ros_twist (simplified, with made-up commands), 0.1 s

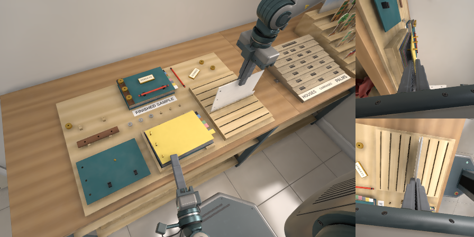R 516 -162 175, 0 0 -100, -100 1 0, 2. L 396 175 66, 96 -25 -9, 9 0 100, 6. Base. Camera 201 310 695, 45 -30 -84, -47 -88 6

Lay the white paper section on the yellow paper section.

right_twist: {linear: {x: -0.003, y: 0.003, z: 0.238}, angular: {x: 0.00, y: 0.00, z: 0.00}}
right_gripper: {position: 0.000}
left_twist: {linear: {x: -0.043, y: -0.012, z: 0.003}, angular: {x: 0.00, y: -0.04, z: 0.00}}
left_gripper: {position: 0.008}
cmd_vel: {linear: {x: 0.000, y: 0.000}, angular: {z: 0.00}}
